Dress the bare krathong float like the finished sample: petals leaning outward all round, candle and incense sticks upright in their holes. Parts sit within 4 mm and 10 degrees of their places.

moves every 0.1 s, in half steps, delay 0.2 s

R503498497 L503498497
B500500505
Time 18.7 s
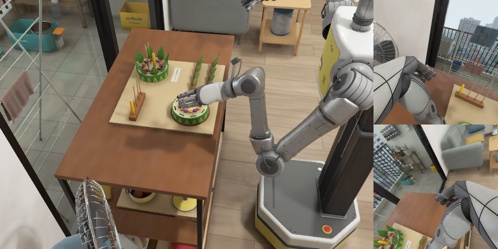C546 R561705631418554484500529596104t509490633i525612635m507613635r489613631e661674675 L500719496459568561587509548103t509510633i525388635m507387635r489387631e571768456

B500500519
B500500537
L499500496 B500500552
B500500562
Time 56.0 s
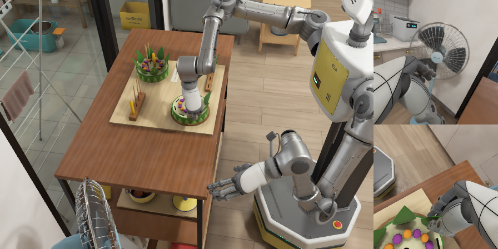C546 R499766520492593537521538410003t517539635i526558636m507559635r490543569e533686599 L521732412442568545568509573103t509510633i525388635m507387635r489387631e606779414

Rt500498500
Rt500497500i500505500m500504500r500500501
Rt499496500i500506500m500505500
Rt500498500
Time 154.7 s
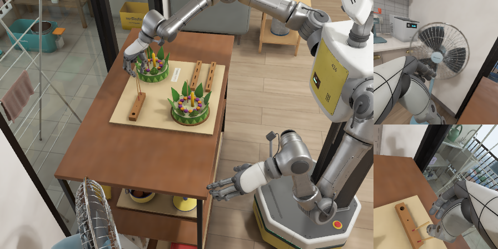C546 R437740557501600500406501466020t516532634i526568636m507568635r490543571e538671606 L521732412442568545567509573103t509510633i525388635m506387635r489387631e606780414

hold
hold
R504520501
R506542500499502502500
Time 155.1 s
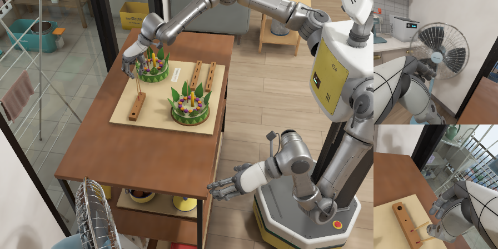C546 R437741557501600501406501466020t516532634i526568636m507568635r490543571e538672605 L521732412442568545567509573103t509510633i525388635m507387635r489387631e606780414

R506552500
R506542502
R506524502
hold
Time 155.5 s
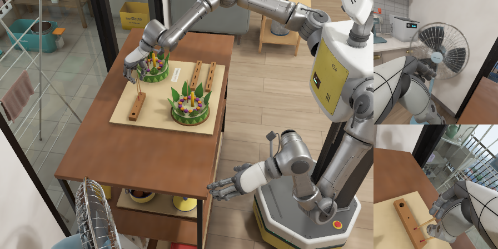C546 R437751557500600500406500467020t516532634i526568636m507568635r490543571e537676606 L521732412442568545568509573103t509510633i525388635m507387635r489387631e606780414

hold
Rt500502500i500497500m500498500
Rt501505500i500494500m500495500
Ri500494500
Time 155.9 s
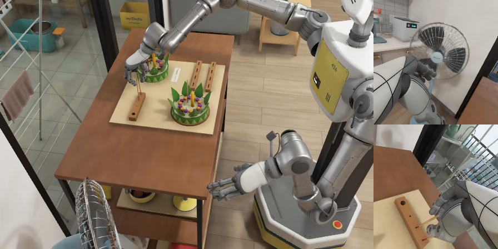C546 R437752557500600500406500467019t516533634i526568636m507568635r490543571e537676606 L521732412442568545567509573103t509510633i525388635m507387635r489387631e606780414

Rt501504500i500494499m500495500
Rt501504500i500494499m500495500
Ri500495500m500495500
Rt501503500i500496500m500495500
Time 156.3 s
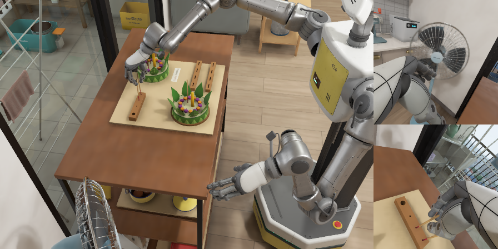C546 R437752557500600500406500467006t517538634i526560635m507561635r490543571e537676606 L521732412442568545568509573103t509510633i525388635m506387635r489387631e606780414

Rt501504500i500496500m500495500
hold
Rt501504500
Rt500502500
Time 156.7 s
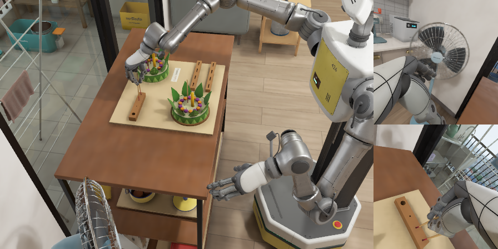C546 R437752557500600500406500467000t517542634i526555635m507555635r490543571e537676606 L521732412442568545568509573103t509510633i525388635m507387635r489387631e606780414

Rt500501500i499499500
Rr500500499
hold
R499496497e495504488
R497492497e496502486
R499472497e497494489
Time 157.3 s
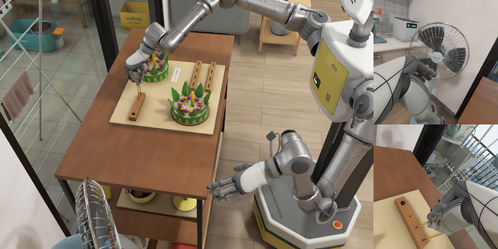C546 R437752557500600500406500467000t517543634i525555636m507555635r490543570e537676606 L521732412442568545568509573103t509510633i525388635m506387635r489387631e606779414

R500454500499500502500e502486494
R502446501e504482495
R504452501r500501499e502486494
R504470501
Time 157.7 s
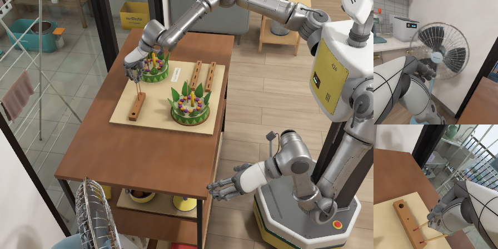C546 R436746556499600500406499467000t517543634i525555636m507555635r490543570e538673605 L521732412442568545568509573103t509510633i525388635m506387635r489387631e606780414

R503488499
hold
hold
R518480495
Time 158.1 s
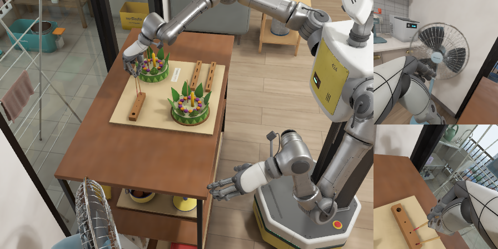C546 R436741556499600500406499467000t517543634i525555636m507555635r490544569e538671605 L521732412442568545567509573103t509510633i525388635m507387635r489387631e606779414

R537462489501504498500
R565452479501508498500
R589456470501512498500e533442523
R605464466501514496500e535442522
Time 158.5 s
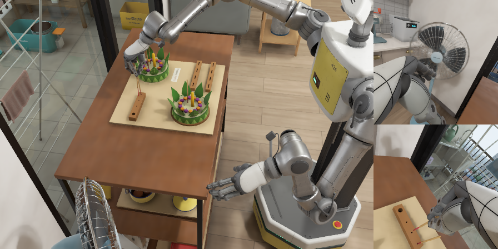C546 R441736555500600500405500469000t517543634i525555636m507555635r490544569e542665608 L521732412442568545568509573103t509510633i525388635m506387635r489387631e606779414

R608470463499514496500e532452518
R609476461499514496500e529460515
R611480462502514494500
R613492462502516494500
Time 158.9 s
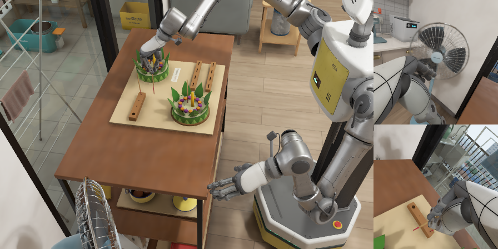C546 R462729547501600500402501478000t517543634i525555636m507555635r490544569e550654614 L521732412442568545568509573103t509510633i525388635m506387635r489387631e606779414

R608506463500514494500
R591534470499512496500e499496491
R568556477501508496500
R540560487501506496500
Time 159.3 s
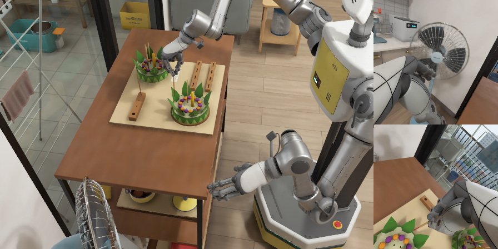C546 R484729539503600500401503488000t517543634i525555636m507555635r490544569e553650616 L521732412442568545568509573103t509510633i525388635m507387635r489387631e606779414

R516548495
R504526499
R502508501
hold
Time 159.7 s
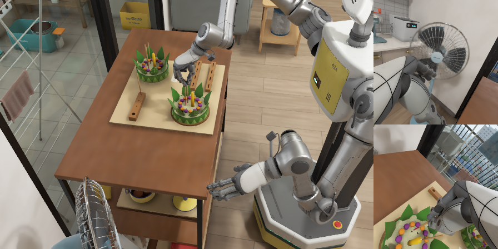C546 R491740536505600501400505492000t517543634i525555636m507555635r490544569e550654614 L521732412442568545568509573103t509510633i525388635m506387635r489387631e606779414

hold
hold
hold
hold
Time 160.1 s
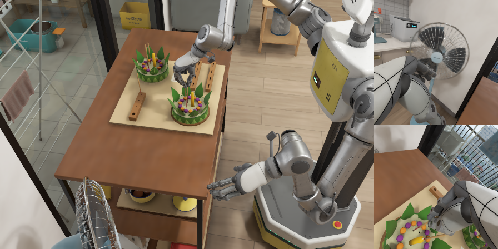C546 R491740536505600500400505492000t517543634i525555636m507555635r490544569e550654614 L521732412442568545567509573103t509510633i525388635m506387635r489387631e606779414

hold
hold
R501498503
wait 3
R502502501
R502506501
R501508503
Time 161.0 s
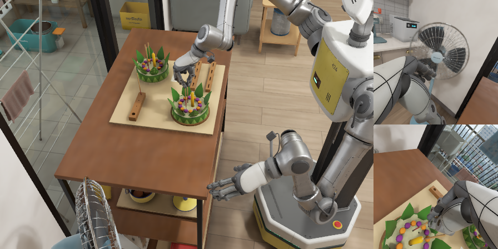C546 R491740536505600500400505492000t517543634i525555636m507555635r490544569e550654614 L521732412442568545568509573103t509510633i525388635m507387635r489387631e606779414

R501508503
R502508501
R502506501
R502504501
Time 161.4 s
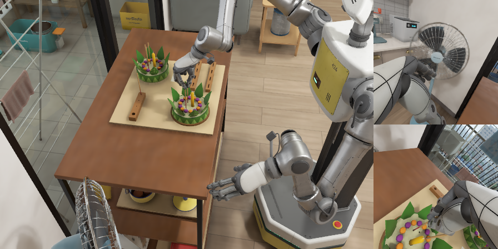C546 R490743537505600500400505492000t517543634i525555636m507555635r490544569e549655614 L521732412442568545568509573103t509510633i525388635m507387635r489387631e606779414

hold
hold
hold
R504506501
R504516501
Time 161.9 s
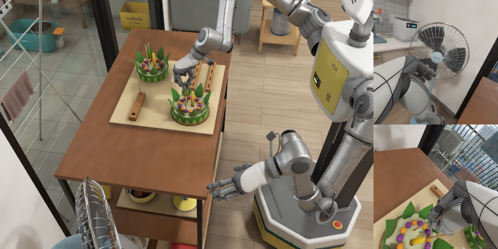C546 R490743537505600500400505492000t517543634i525555636m507555635r490544569e549656614 L521732412442568545568509573103t509510633i525388635m506387635r489387631e606779414

R502520501
R502516501
R502508501
hold
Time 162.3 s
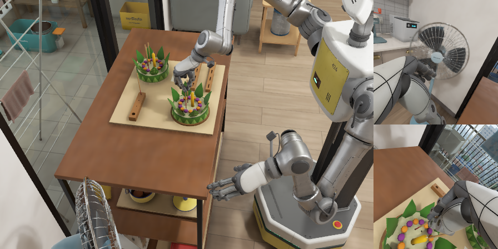C546 R490747537505600500400505492000t517543634i525555636m507555635r490544569e547658614 L521732412442568545568509573103t509510633i525388635m506387635r489387631e606779414

hold
hold
R504498501i500501500
R506498502t499497500i501507501m500505500r500499501
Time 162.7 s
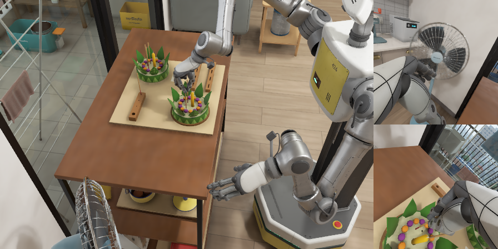C546 R490747537505600500400505492000t517543634i525554636m507555635r490544569e547658614 L521732412442568545567509573103t509510633i525388635m507387635r489387631e606779414

R505498504t499493500i500507499m500510500r500499502
Rt499492500i501512501m500510500
Ri500509500m500508500
Ri500507500m499505500
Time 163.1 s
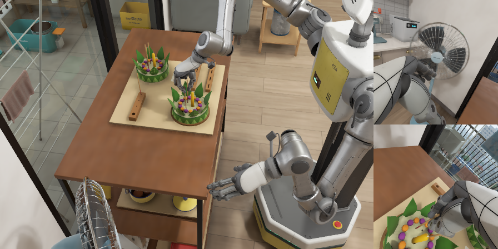C546 R491747537505600500400505492009t516538634i526562636m507563635r490543571e547658614 L521732412442568545568509573103t509510633i525388635m507387635r489387631e606779414

Ri499500499m500501500
R500498500
Ri500498500
hold
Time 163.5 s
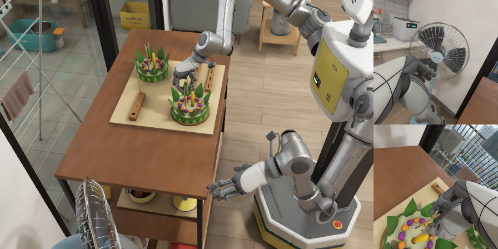C546 R491747537505600500400505492016t516535634i525567635m507567635r490543571e547658614 L521732412442568545568509573103t509510633i525388635m507387635r489387631e606779414

R504498499e498496493
R511498499e500496494
R513498500e499498496
R515500500
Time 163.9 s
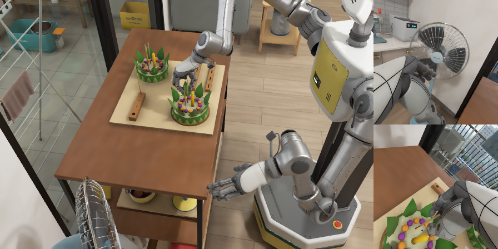C546 R491747537505600500400505492015t516535634i526566636m507567635r490543571e548658614 L521732412442568545568509573103t509510633i525388635m507387635r489387631e606779414

R513498500
R513500500
R510498501
R508498502
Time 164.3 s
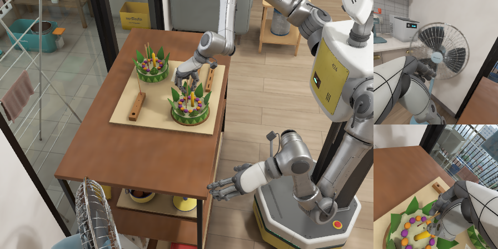C546 R494747536505600500400505492015t516535634i526566636m507567635r490543571e548657614 L521732412442568545568509573103t509510633i525388635m506387635r489387631e606779414

R502496501
R498492499
R496472499
R495452503499500502500
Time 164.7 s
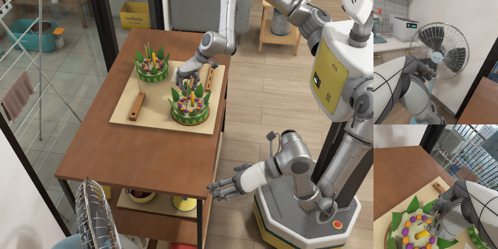C546 R494747536505600500400505492015t516535634i526566636m507567635r490543571e548657614 L521732412442568545568509573103t509510633i525388635m506387635r489387631e606779414

R477440514499506502500
R454442525501512503500t500498500i500502500m500501500e513474493
R429458538501518503500m500502500e502486488
R412480546499522502500t500498500i500502500e490502484
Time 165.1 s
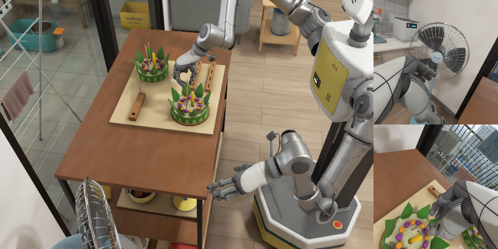C546 R489736539504600500400504496016t516535634i526567636m507567635r490543571e551652615 L521732412442568545567509573103t509510633i525388635m507387635r489387631e606779414

R405494550499526502500
R404500551501526504500
R406502552503526505500
R406504552501526504500e469526465
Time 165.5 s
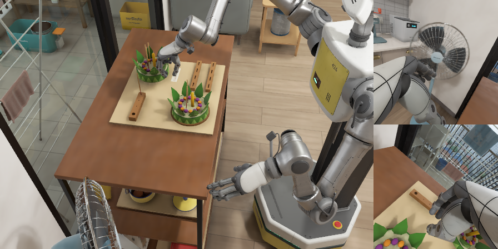C546 R469734549503600499401503514019t516533634i526568636m507568635r490543571e549654612 L521732412442568545567509573103t509510633i525388635m507387635r489387631e606779414

R406506552501526504500e465530458
R407512550503526505500e464538455
R412518548503524505500e463546453
R419522544501522504500e461550450
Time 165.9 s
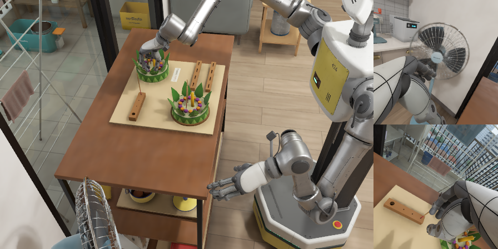C546 R449735560501600500405501532020t516533634i526569636m507569635r490543571e543659605 L521732412442568545567509573103t509510633i525388635m506387635r489387631e606779414

R444526531501516504500
R472528516
R493518508501504503500
R501506504
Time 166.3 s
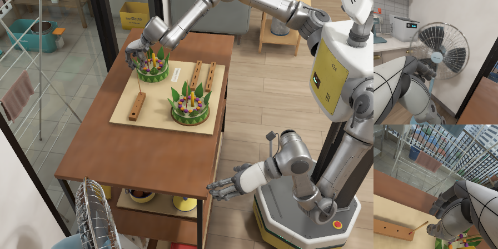C546 R436741566500600500409500542020t516533634i526569636m507569635r490543571e537667599 L521732412442568545567509573103t509510633i525388635m506387635r489387631e606779414

hold
hold
R505522497
R507542498
